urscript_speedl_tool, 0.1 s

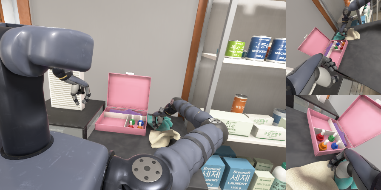R 131 499 851, 0 100 0, -65 0 76, 0, tips 17 50 120, 27 49 125, 6 46 122, -10 43 56, -22 42 51. L -265 303 694, 0 100 0, -67 0 -74, 16, tips 15 -31 124, 24 -62 125, 7 -62 125, -10 -40 66, -21 -39 60. Base. Camera 545, 3 33 94, 100 -9 0

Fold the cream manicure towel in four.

speedl(in_tool([-0.003, 0.002, 0.002, 0.00, 0.00, 0.00]), a=5) # right
rq_move(255) # right
set_thumb([-0.017, -0.069, 0.040]) # right
set_index([0.010, 0.034, 0.017]) # right
set_middle([0.002, 0.031, 0.020]) # right
set_ring([0.000, 0.004, -0.009]) # right
set_little([-0.005, 0.012, -0.018]) # right
speedl(in_tool([0.000, 0.000, 0.000, 0.00, 0.00, 0.00]), a=5) # left
rq_move(212) # left
set_thumb([0.000, 0.000, 0.000]) # left
set_index([0.000, 0.000, 0.000]) # left
set_middle([0.000, 0.000, 0.000]) # left
set_ring([0.000, 0.000, 0.000]) # left
set_little([0.000, 0.000, 0.000]) # left
set_base([0.000, 0.000, 0.00])
